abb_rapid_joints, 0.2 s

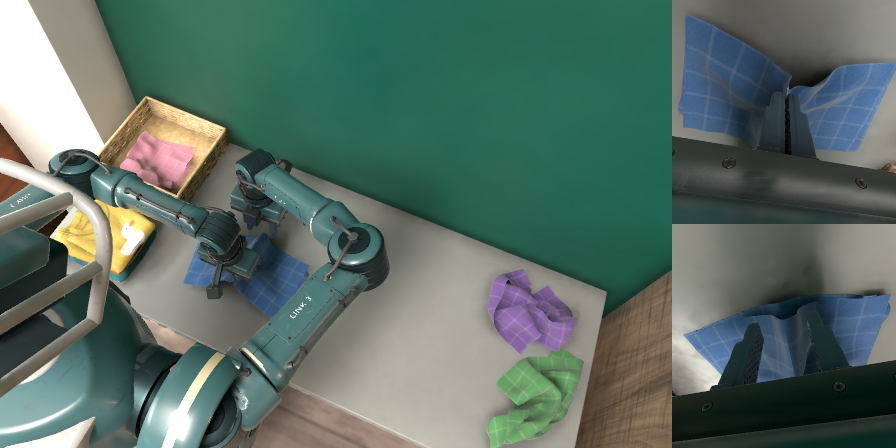R joints 92 21 -109 87 -84 73 64, 468 -72 849, -6 -1 -100, 2 -100 1, 43. L joints 69 4 -88 99 65 -94 94, 352 -71 843, 7 -1 -100, 0 100 -1, 2. Torso joints 372. Base. Camera -14 -397 1911, 46 15 -88, 39 -92 5
T_ROB_R: MoveAbsJ [91.9,20.9,-109.2,87.4,-84.0,73.5,63.8], vmax, fine, tool0;
T_ROB_R: g_MoveTo 42.6;
T_ROB_L: MoveAbsJ [68.8,4.1,-87.6,99.5,65.0,-94.0,94.0], vmax, fine, tool0;
T_ROB_L: g_MoveTo 1.9;
Set_torso [371.8];
Set_base [0.0,0.0,0.0];

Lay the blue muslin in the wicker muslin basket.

T_ROB_R: MoveAbsJ [89.8,20.2,-110.0,86.3,-85.2,72.1,63.6], vmax, fine, tool0;
T_ROB_L: g_MoveTo 0.0;
Set_base [0.0,-0.1,0.0];
